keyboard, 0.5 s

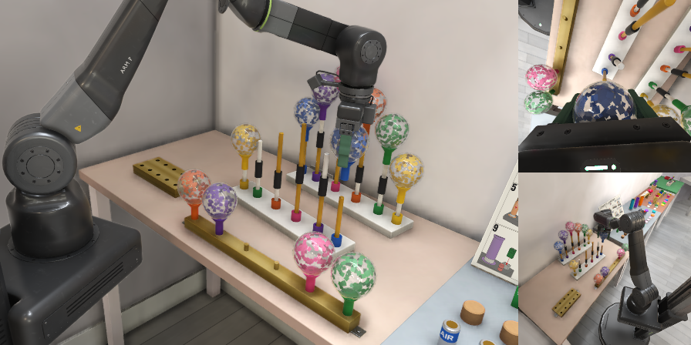R 206 406 955, -1 100 0, 33 0 94, 81. Base. Camera 661, 2 43 90, 100 -4 0

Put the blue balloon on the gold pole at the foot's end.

> d1 f32 w1 x3
